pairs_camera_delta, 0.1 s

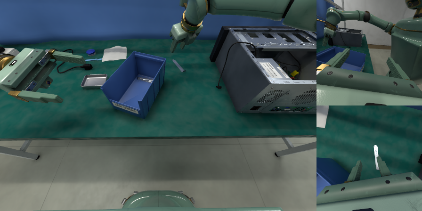R 88 -265 518, -17 16 97, 87 -44 23, 44. L -215 -68 270, 99 13 0, -12 88 -47, 110. Camera 397, 0 -56 -83

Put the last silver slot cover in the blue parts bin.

R: position x=+21 y=-4 z=+39 rotation rx=-2.0 ry=+0.8 rz=+5.5 | L: position x=+0 y=+0 z=+0 rotation rx=+0.1 ry=+0.0 rz=+0.0
